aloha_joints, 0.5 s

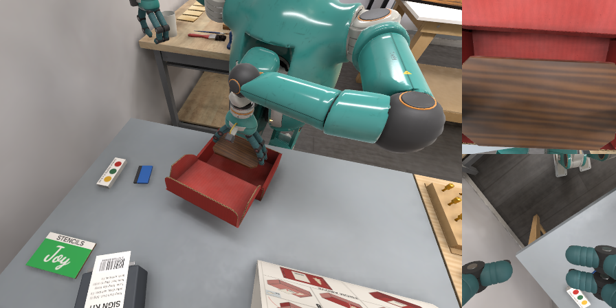R joints 78 118 -45 137 123 -91 -35, 247 -342 302, 1 0 -100, 18 98 1, 45, tips 0 -31 130, 12 30 131, -12 31 130. L joints 91 45 -80 123 -94 83 15, 330 60 113, 0 0 -100, 14 -99 0, 126, tips 0 83 141, 12 -80 143, -12 -80 143. Torso joints 479. Base. Camera 693 279 607, -52 -36 -78, -59 81 2
[1.583, 0.794, -1.389, 2.146, -1.647, 1.443, 0.254, 1.00, 0.000, 0.083, 0.141, 0.012, -0.080, 0.143, -0.012, -0.080, 0.143, 1.369, 2.054, -0.793, 2.399, 2.148, -1.589, -0.605, 0.35, 0.000, -0.031, 0.130, 0.012, 0.030, 0.131, -0.012, 0.031, 0.130, 0.479, 0.000, 0.000, 0.000]

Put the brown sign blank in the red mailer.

[1.448, 0.729, -1.494, 2.062, -1.839, 1.360, 0.234, 1.00, 0.000, 0.068, 0.148, 0.012, -0.069, 0.148, -0.012, -0.068, 0.147, 1.369, 2.054, -0.793, 2.399, 2.148, -1.588, -0.605, 0.36, 0.000, -0.032, 0.130, 0.012, 0.031, 0.130, -0.012, 0.030, 0.131, 0.479, 0.000, 0.000, 0.000]
